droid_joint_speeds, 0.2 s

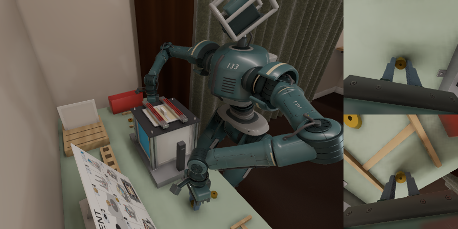R joints 70 82 -94 125 -107 72 -109, 322 -341 -6, 1 0 -100, -41 -91 0, 25. L joints 98 56 -124 104 -92 62 38, 434 290 -9, 1 -1 -100, -17 -99 0, 26. Torso joints 376. Base. Camera 697 615 626, -40 -74 -54, -88 47 0

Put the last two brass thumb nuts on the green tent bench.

[-0.05, -0.02, -0.02, -0.03, -0.05, -0.05, 0.03, 0.86, -0.05, -0.02, -0.01, -0.02, -0.03, -0.05, 0.00, 0.86, 0.000, 0.000, 0.000, 0.00]
